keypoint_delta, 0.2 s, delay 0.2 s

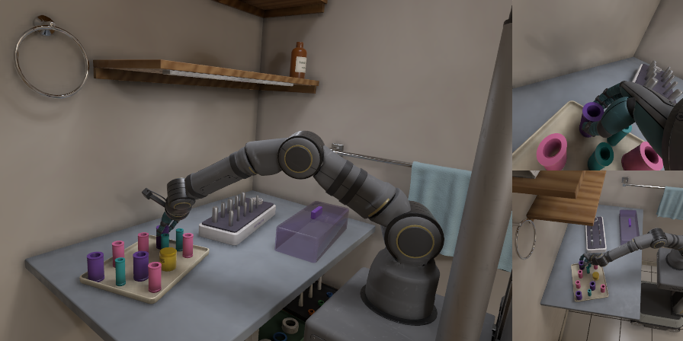R -242 407 911, -49 86 13, 25 0 97, 30, tips 13 17 104, 18 60 105, 4 60 105. Base. Camera 466, 1 23 97, 100 -6 0

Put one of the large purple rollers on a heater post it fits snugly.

R503456503505500514497500485t500510498i499491498m500496499 B500500500
